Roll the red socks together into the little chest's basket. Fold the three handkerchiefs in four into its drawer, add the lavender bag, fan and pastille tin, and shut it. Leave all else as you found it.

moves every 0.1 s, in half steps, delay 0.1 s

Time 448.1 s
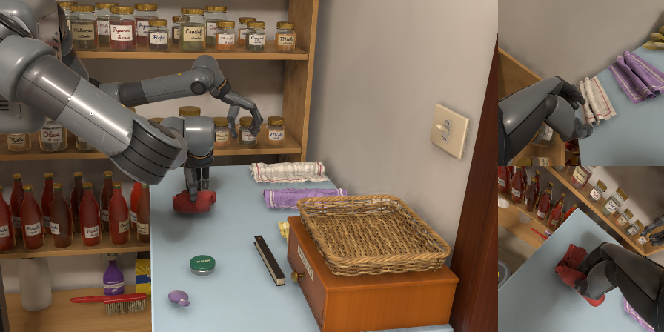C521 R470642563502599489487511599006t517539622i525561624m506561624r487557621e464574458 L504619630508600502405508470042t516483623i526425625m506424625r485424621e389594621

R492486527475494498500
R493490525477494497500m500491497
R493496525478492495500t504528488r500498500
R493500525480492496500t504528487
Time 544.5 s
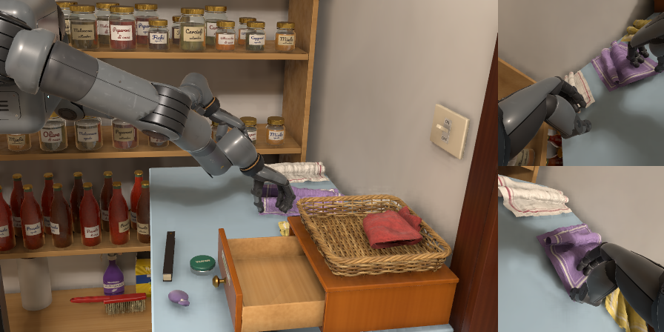C521 R520653572503600501592497540038t517520623i526575625m506575624r485575621e466566487 L495631621505600501403505477026t517475624i525432625m506432624r486432621e380597618

R480506467
R478506466
R479506469t499497501e509494465
R481506470e509492469
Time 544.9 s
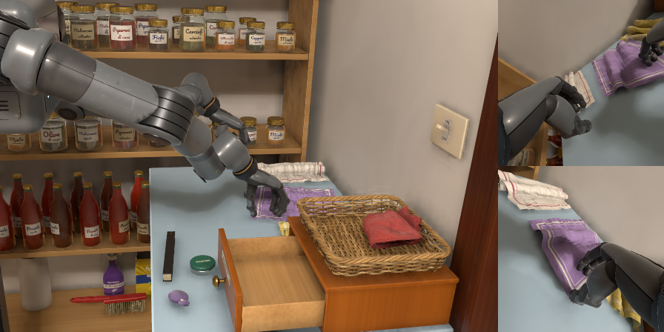C521 R516653566503600501592497540041t517518623i526575625m506575624r485575621e468565479 L495631621505600501403505477026t517475624i525432625m506432624r486432621e380597618

R484506473
R485506476
R487506481
R491506485
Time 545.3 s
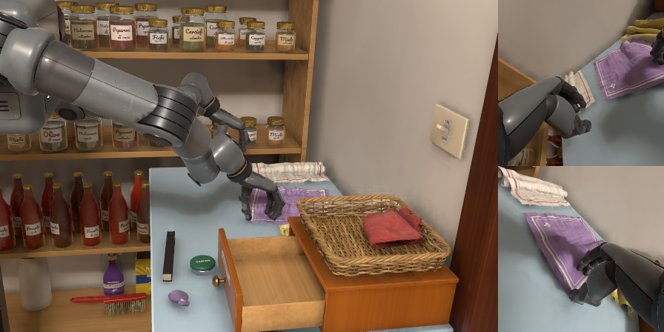C521 R513653561503600501592497540040t517518624i526575625m506575624r485575621e470564473 L495631621505600501403505477026t517475624i525432625m506432624r486432621e380598618

R495506491
hold
R497506497
hold
Rt499498500 L503500499500502500500t500501500i500498500m500499500r500498500
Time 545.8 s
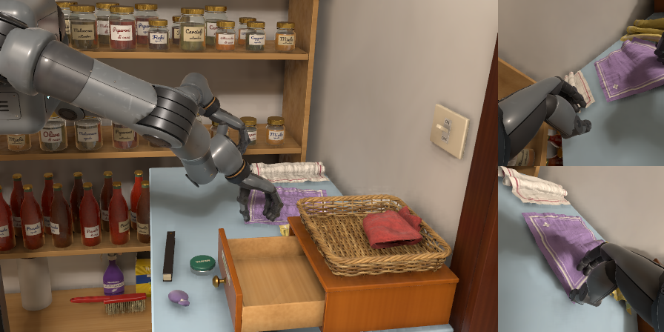C521 R512653560503600501592497540040t517518624i526575625m506575624r485575621e470564471 L495631621505600501403505477026t517475624i525432625m506432624r486432621e380598618

L516504489500508500500
L529508480500516500500t500502500i500497500m500497500r500497500
L543512471499524502500
Rt500497500 L551516468499528502500t500502500i500498500m500497500r500498500
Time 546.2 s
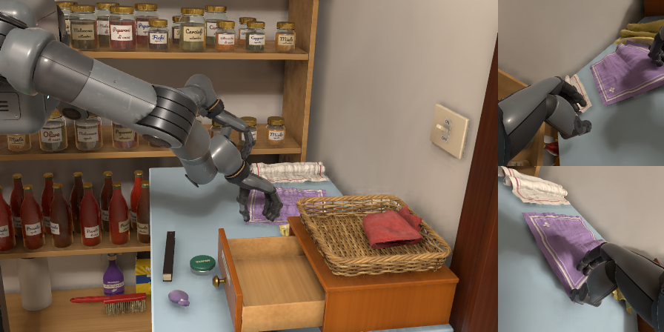C521 R512653560503600501592497540040t516519624i526575625m506575624r485575621e470564471 L499632618505600500401505486030t517476624i526430625m506430624r485429621e383597619

R501506498 L556518463500530500500t500502500
L555520461500530500500t500503500i500498500m500498500r500498500
Rt500498500 L551522464500528500500i500498500m500498500
L546522470500526500500t500502500i500498500m500498500r500498500
